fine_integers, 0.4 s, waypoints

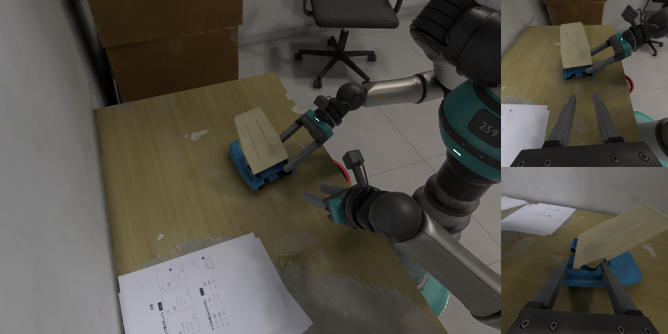R 273 -309 797, 88 -4 -47, -5 -100 -1, 61. L 317 -142 876, -12 -72 -68, -99 14 3, 32. Camera 680 124 1475, -38 -51 -77, -82 57 2
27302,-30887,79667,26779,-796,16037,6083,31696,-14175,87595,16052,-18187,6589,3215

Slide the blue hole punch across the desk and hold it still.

26009,-25372,78676,26465,-1150,16029,5083,30695,-19265,81966,17949,-19886,5068,3215
